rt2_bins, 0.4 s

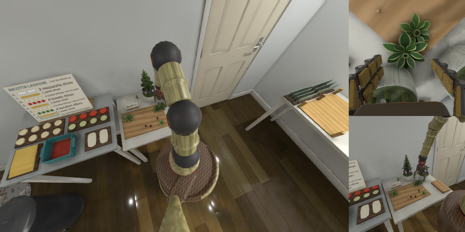R 474 -365 83, 17 -9 -98, 97 17 15, 98. Base. Camera 13 129 959, 27 -43 -86, -84 -54 0

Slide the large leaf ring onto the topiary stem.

0 129 127 123 128 128 128 65 128 128 128
